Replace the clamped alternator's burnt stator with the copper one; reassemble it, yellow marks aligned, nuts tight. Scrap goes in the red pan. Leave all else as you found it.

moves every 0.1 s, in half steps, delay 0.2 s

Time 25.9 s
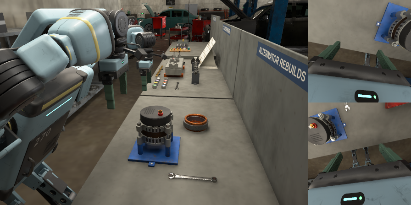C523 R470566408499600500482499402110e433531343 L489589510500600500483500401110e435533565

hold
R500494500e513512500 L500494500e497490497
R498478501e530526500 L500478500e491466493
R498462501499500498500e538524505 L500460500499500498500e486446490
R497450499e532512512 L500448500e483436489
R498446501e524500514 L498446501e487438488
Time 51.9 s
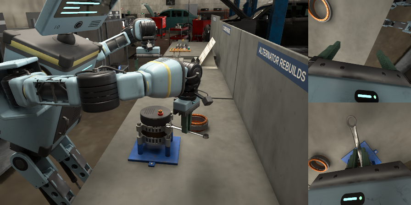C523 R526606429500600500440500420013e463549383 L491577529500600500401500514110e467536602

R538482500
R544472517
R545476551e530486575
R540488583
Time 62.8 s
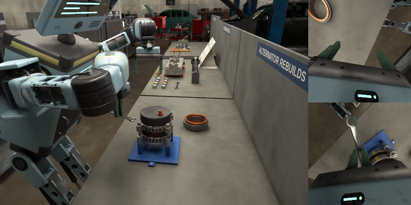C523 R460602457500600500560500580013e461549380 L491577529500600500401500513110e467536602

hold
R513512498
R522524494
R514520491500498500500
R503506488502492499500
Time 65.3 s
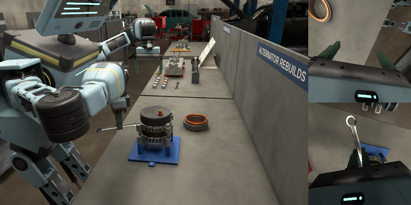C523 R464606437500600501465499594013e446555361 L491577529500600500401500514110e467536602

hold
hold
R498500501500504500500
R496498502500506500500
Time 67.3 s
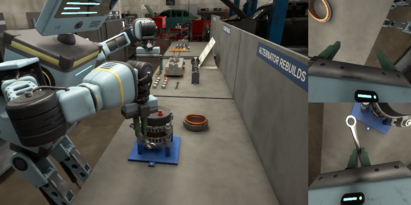C523 R489602415499600500596501529013e440553357 L491578529500600500401500514110e467536602

R565530491502594499500
R565534493499594498500
R564536494499594498500
R564534494500594500500
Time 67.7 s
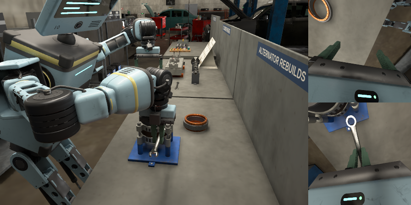C523 R503609412500600500591500460013e446555362 L491577529500600500401500514110e467536602

R562534494502594499500e534510533
R564534495501594497500
R564534494499594498500
R559542493500590500500
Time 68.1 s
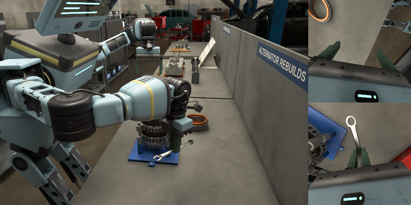C523 R517617411500600500543500410013e454558369 L491578529500600500401500514110e467536602

R547564495500568500500
R530584499500542500500e516536528
R513586500499520498500e509536518
R504572500e503532510
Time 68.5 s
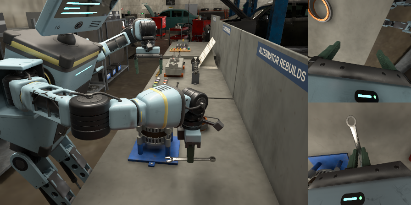C523 R528628410499600500487500401013e460565377 L491577529500600500401500514110e467536602

R499550498e500524504
R500530500e500514504
R501512502
hold
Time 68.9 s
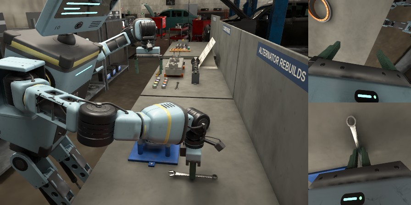C523 R529643410500600499482500402013e460570379 L491577529500600500401500514110e467536602

hold
hold
R499500498502500499518 L514506478498510501460
R499494498 L527514451496520500460e530498461
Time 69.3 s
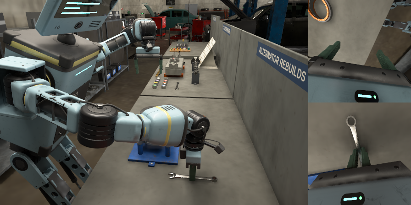C523 R529643410500600500482500402013e460570379 L491577529500600500401500514110e467536602

R500470500 L541524424492530502460e542500444
R500440500 L551528408490538503500
R496416502 L555530402490540503500
R487410504500496500494 L556530400490542503500
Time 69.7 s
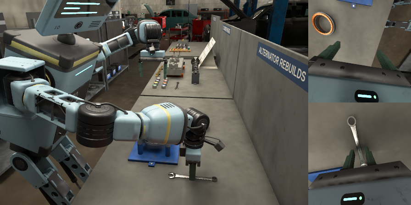C523 R529634410501600500482500402031e460567378 L500583511497600494407499538105e476537590

R457420512498484496500 L555528402491542504460
R424438522497474495500e458464445 L553530403491540504460e537526402
R404450527498466492500e448468439 L554530400489540505460e530524397
R395454531500462491500e443474443 L552530401491540504470e525524388
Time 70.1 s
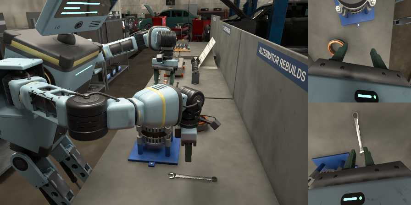C523 R520620412503600499492500400025e454559370 L511588493491599490421499561054e486542570

R391456533501462493500 L539534407494536505500e515528393
R393454532503464492500 L520538417494530505500e507528405
R392456535503462492500 L497538439496518502500
R394454538503462492500 L480530463497506499500
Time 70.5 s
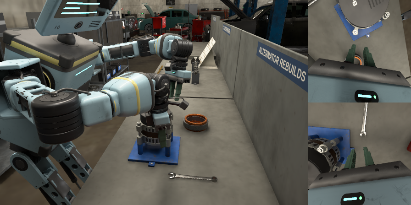C523 R498609419511599502520500402025e442554359 L518596473483598489440499580024e490548547

R400456551503462492500 L481520485
R414456566504462494500 L494506496500500500500
R455468577504466494500e529478524
R497484581505472496500e551480542
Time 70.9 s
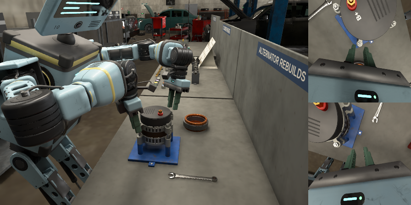C523 R477599429516598508546499411025e437551355 L515600468483598488442500582024e490550543

R525506566504482498500
R533520540
R522518518
hold
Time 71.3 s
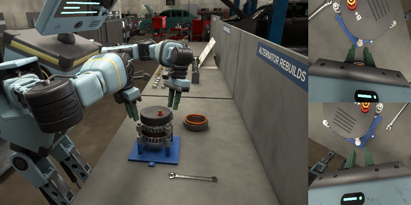C523 R480599443517598512558500418025e447549363 L516600468483598488442500582024e490550543

hold
hold
hold
R498508501500524500494 L499508498500524500494
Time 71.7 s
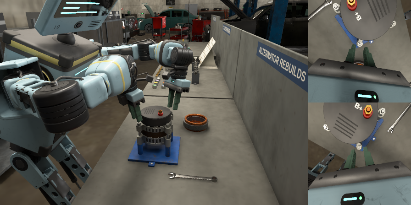C523 R480600443517598512558500418025e447550363 L515600468483598488442500582024e490550543

R497516504500550500500 L496514497500550500500
R495520504500568500500 L497518495500568500500
R498520505500580500500 L499518494500580500500e494504461
R500518504500584500500e528494531 L499516494500584500500
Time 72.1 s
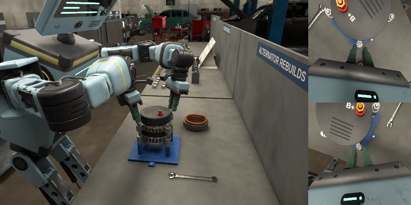C523 R480603444520598506530500404019e450550366 L515603467480598494471500596018e490553539

R500512504500582500500e527490533 L500512496500582500500
R499506503502568499500 L499506498499568498500
R499504503502550499500 L499504498499550498500
R501502502500528500500 L499504498500526500500
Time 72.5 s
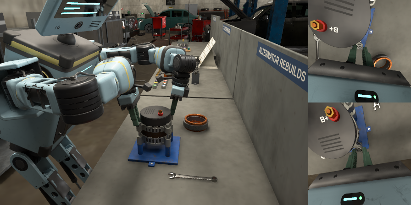C523 R480605445520598494472500404019e455549372 L515605466480598506528500596018e488553531

R500500500500510500482 L499502498500508500482
L500500500
L501500502500500500500
hold
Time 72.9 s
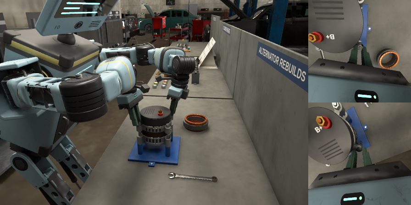C523 R480606445519598492460500408012e456549373 L515606466481598508539500592012e488553530

R499500498498492501500 L501500502500492500500
R498500496498454501500 L502500504500454500500
R499500494500414500500 L501500506500416500500
R499500494500400500500e467506460 L501500506500400500500e508498549
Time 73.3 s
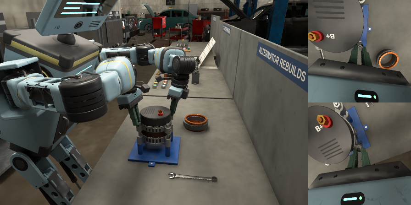C523 R480606445520598494474500404012e455550372 L515606466480598505526500596012e488554531

R500500496498400501500 L499500507500398500500
R502500495498400501500 L499500507500400500500
R502500495498400501500 L499500507501400502500e502492550
R503500496498402501500 L498500505501400502500
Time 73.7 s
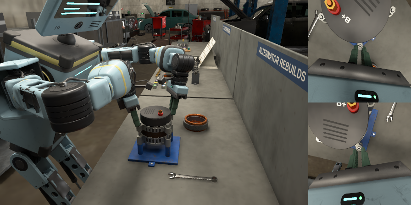C523 R480606444517598512554500416012e449552364 L515606467483598489447501585012e490554542

R504500498498402501500 L496500506500400500500
R504500498500402500500e498506496 L496500506500400500500e498474537
R504500500500400500500 L495500504501400502500
R503500501499412498500 L495500504501414502500e495470518
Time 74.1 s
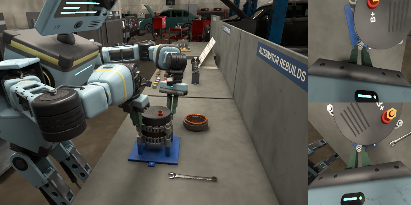C523 R481606443507598520594501465012e446554362 L514606468493598480406501535012e490550551

R501500502499450498500 L497500504500450500500
R498500501500496500510 L499500503500494500510
R496500502500546500507 L502500504501546502507
R495500503500582500500 L503498501501582502500
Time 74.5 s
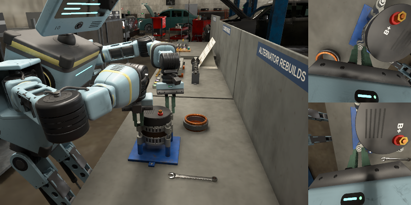C523 R481606443499598521600500502014e447555362 L514606468501598479400500498021e489547553

R496500502499596498500e496486497 L504500498500596500500
R496500500499600498500 L505500496499600498500
R496500502500598500500 L503500496500598500500
R497500504500598500500e518486518 L503500496500598500500
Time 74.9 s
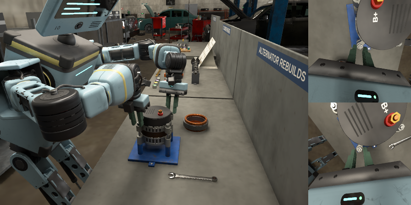C523 R480606443514598515574499432019e446553362 L515605468486598484426500568019e490552548

R500500504502598499500 L502502495500598500500
R498500505502598499500 L502500495499598498500e494498447
R498500505501602502500 L500502496501600497500
R501498506500606500500e534484537 L500498496501604497500
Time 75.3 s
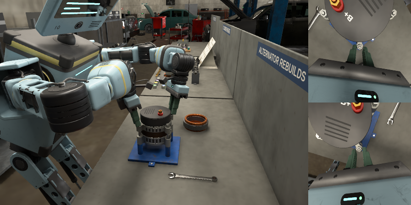C523 R480606444521598504519500402019e451551367 L515606467479598496481500598019e490554537

R500500504500588500500 L497502495500588500500
R501500502500546500500 L501500497500548500500
R500498500502492499481 L500498500500492500481e499492503
R498500496500438500500 L499500503500438500500e504494527
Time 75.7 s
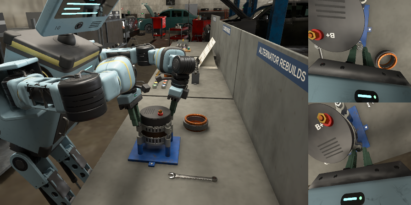C523 R480606445519598492462500407016e457548374 L515606466481598508538500592019e488554530

R499500494500406500500 L500500504500406500500
R500500496500398500500 L501500506500398500500
R502500495498400501500e470510466 L501500506500398500500e507498555
R502500495498400501500 L499500507500400500500
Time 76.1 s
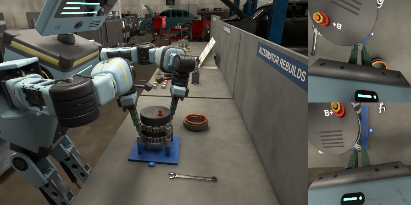C523 R480605444520598506527500404012e451551367 L515605467480598494473500596012e489554537

R503500496500402500500 L499500507500400500500
R503500496500402500500e486508485 L499500507500402500500e499490549
R504500498497402499500 L496500506500402500500
R504500500497402499500 L496500506500400500500e496466533
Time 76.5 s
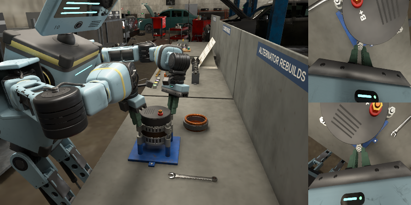C523 R480605443512598517580501440012e446553362 L514605467488598483421500561012e490552548

R504500500500402500500 L496500506500400500500
R503500501500426500500 L496500506500426500500
R501500502499466498510 L498500505501466502510
R498500501499518498507 L500500504501516502507
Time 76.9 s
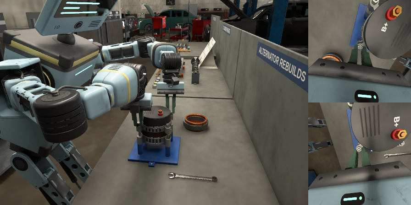C523 R481605443499598521600501501012e447555363 L514605468501598479400501499012e489547553

R496500502500564500500e492488493 L502500504500564500500
R496500502500590500500 L504500500500590500500
R496500500500598500500 L505500497500598500500
R496500502500600500500 L505500496500600500500
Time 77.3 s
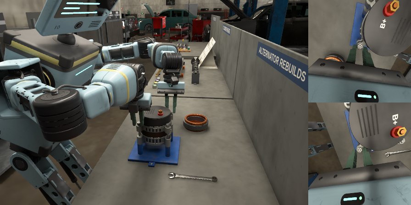C523 R481606443509598518590500457019e446554362 L514605468491598481410500543019e490550551

R495500504500600500500 L502500495500598500500e500510453
R497500504500598500500 L503500496500598500500
R498500505502598499500e524482526 L503500496499600498500e495498449
R498502505502598499500 L500502496499598498500
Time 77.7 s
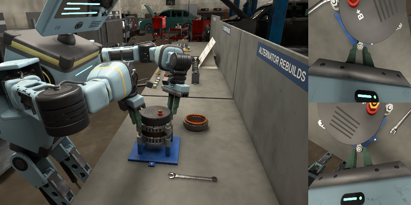C523 R480605444519598508538500408019e449551364 L515605467480598492462500593019e490553542

R500500504500602500500 L499498494501602497500
R502500504500604500500 L499500494502604499500
R502498504500572500500 L500500496500572500500e493494468
R501500502500526500481 L500502500500526500481
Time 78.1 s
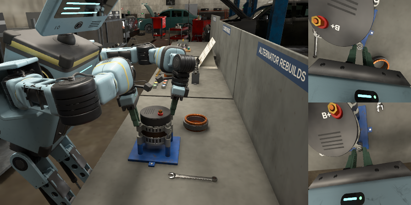C523 R480606445520598494473500404019e455549372 L515605466480598506528500596019e488554531

R499500498500470500500e489496486 L499500503500468500500
R498500496500422500500 L500500504500420500500
R500500496500400500500 L501500506500400500500
R500500496500398500500e466512461 L501500506500398500500e508500554
